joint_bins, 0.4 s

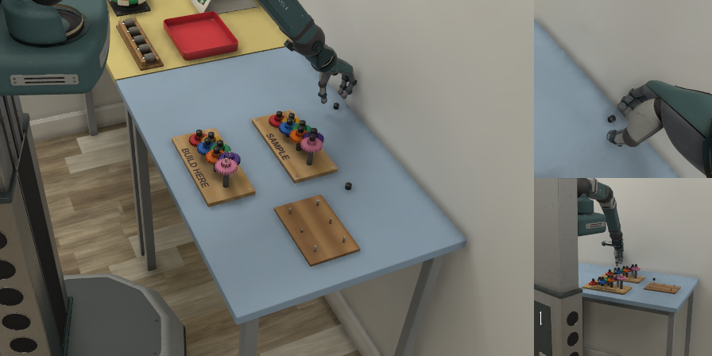R joints -26 90 51 1 0, 687 320 47, 1 0 -100, 90 44 1, 44, tips 15 17 124, 24 77 125, 6 75 125. Torso joints 825. Base. Camera 280 -1133 1096, 12 73 -67, 99 -12 6

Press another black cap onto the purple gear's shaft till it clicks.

128 136 118 130 128 121 128 128 128 128 128 128 128 129 128 128 128 128 128
